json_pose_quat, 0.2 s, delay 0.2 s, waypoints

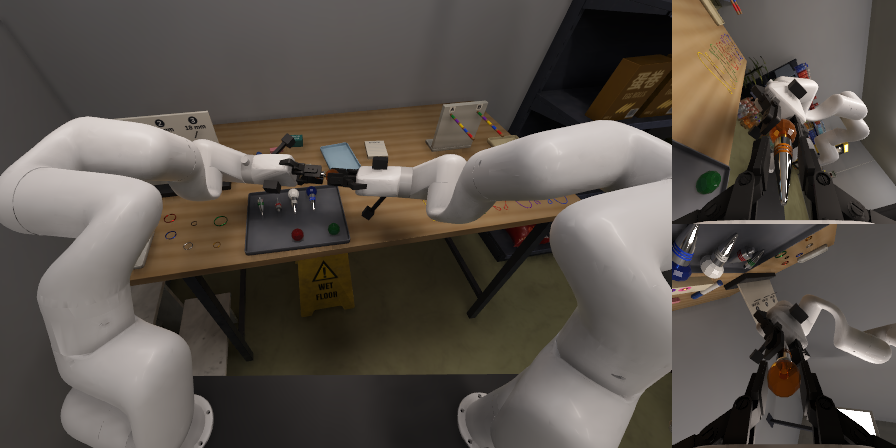R 547 -11 178, 17 98 -3, -92 17 35, 33. L 558 56 178, -18 -98 4, -42 11 90, 30. Camera -24 0 644, 66 0 -75, -1 -100 0
{"right": {"position": [0.547, -0.011, 0.178], "rotation": [0.445, -0.356, 0.624, 0.535], "gripper": 0.033}, "left": {"position": [0.558, 0.056, 0.178], "rotation": [0.714, 0.660, -0.212, 0.096], "gripper": 0.030}}

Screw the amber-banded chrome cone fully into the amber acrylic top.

{"right": {"position": [0.547, -0.012, 0.178], "rotation": [0.581, -0.520, 0.494, 0.385], "gripper": 0.023}, "left": {"position": [0.559, 0.056, 0.177], "rotation": [0.710, 0.695, -0.012, -0.113]}}
